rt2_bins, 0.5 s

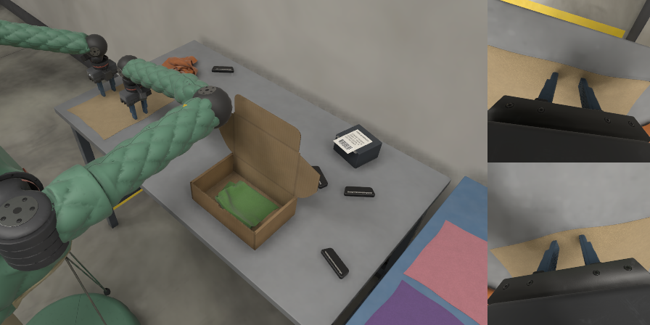R 670 285 19, 0 0 -100, -100 -2 0, 40. L 668 502 18, 0 0 -100, 100 1 0, 40. Base. Camera 25 -889 1052, 51 48 -72, 69 -72 1

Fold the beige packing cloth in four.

0 128 128 124 128 128 128 162 128 128 124 128 128 128 161 128 128 128
